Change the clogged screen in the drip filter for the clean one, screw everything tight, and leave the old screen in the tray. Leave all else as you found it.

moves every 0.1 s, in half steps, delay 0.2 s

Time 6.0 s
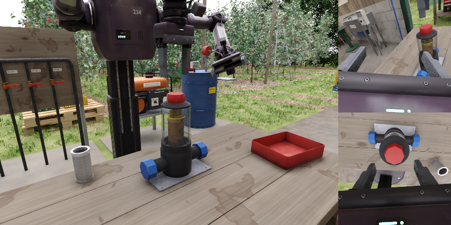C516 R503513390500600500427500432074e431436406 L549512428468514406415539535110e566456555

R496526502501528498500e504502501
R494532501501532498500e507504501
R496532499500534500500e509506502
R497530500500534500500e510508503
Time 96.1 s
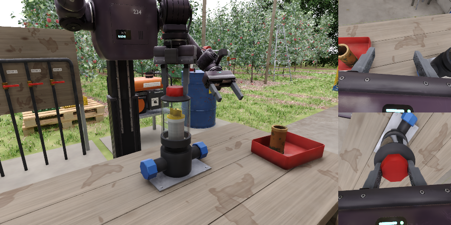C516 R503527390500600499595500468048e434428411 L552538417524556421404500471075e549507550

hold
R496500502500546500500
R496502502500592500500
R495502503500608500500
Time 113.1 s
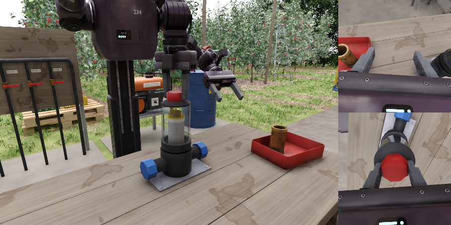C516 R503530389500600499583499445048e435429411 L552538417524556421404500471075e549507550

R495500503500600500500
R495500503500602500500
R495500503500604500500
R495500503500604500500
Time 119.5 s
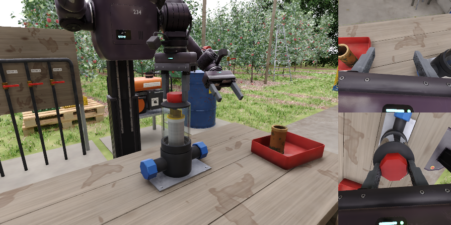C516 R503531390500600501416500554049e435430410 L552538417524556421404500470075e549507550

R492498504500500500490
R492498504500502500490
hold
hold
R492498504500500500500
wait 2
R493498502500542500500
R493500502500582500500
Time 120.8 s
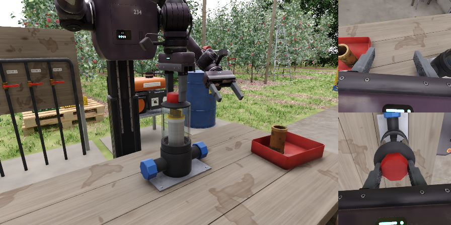C516 R503531389501600501451500587048e433434408 L552538416524556421404500471075e549507550

R492500504500600500500e499524492
R492500504500598500500e503514497
R493500505500598500500e503508500
R493500505500596500500e503518497
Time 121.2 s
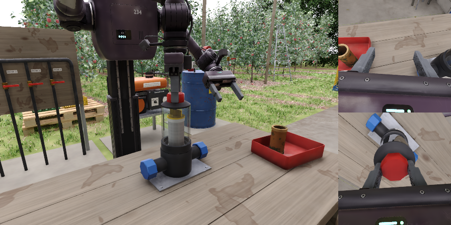C516 R503531389501600500523500597048e432440405 L552538416524556421404500471075e549507550

R492500506500582500500e501520496
R492498506500566500500e498516496
R492498506500550500500e504514498
R492498506500536500500
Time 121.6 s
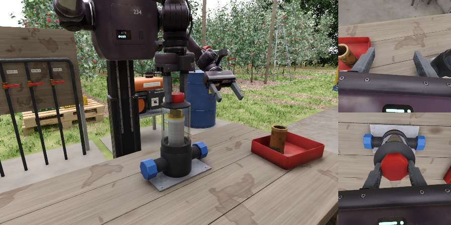C516 R503531389501600500579500561048e432442404 L552538416524556421404500471075e549507550

R492498506500522500500
hold
hold
R495498506501512498526
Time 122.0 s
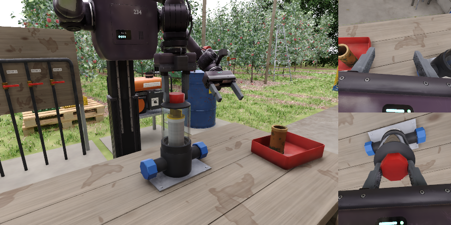C516 R503531389501600499591500541049e431444403 L552538416524556421404500471075e549507550

hold
hold
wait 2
R497500500500504500500
R498496499500502500536
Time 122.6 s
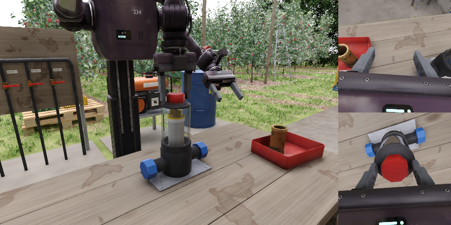C516 R503531390501600499592499538074e431444403 L552537417524556421404500471075e549507550

R497472500e504474508
R496444502e504452514
R496424502500500500500e503440521
R496416502e504436527
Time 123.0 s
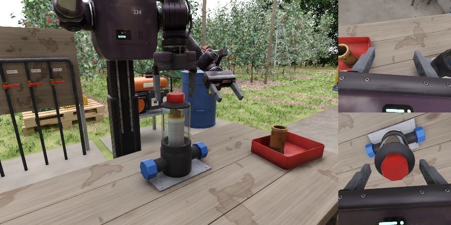C516 R503530390501600500593499537096e431442404 L552538416524556421404500471075e549507550

R496426502e504446527
R494446501e505464519
R497472500
L497498500
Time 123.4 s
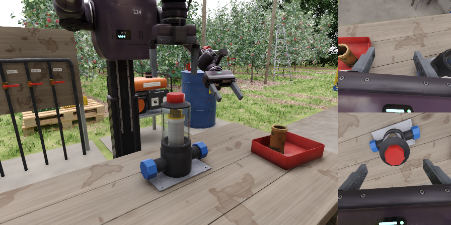C516 R503512390501600499593499537110e430428409 L552538417524556421404500471075e549507550

hold
hold
hold
hold
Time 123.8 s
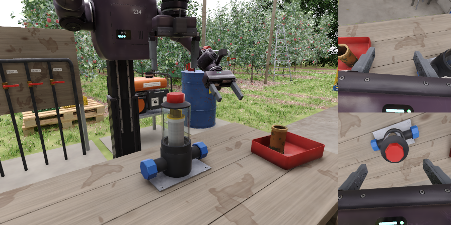C516 R503509390501600500593499537110e430426410 L552538417524556421404500471075e549507550

hold
hold
hold
hold
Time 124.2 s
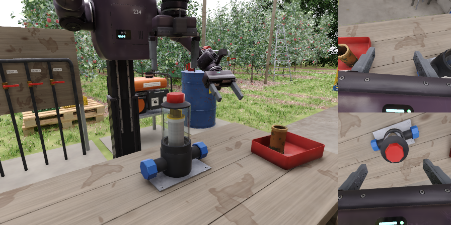C516 R503509390501600500593499537110e430426410 L552537417524556421404500471075e549507550

hold
hold
hold
hold
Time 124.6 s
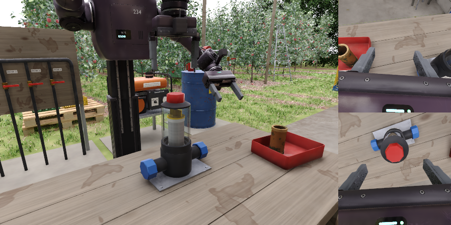C516 R503509390501600500593499537110e430426410 L552538417524556421404500471075e549507550

done
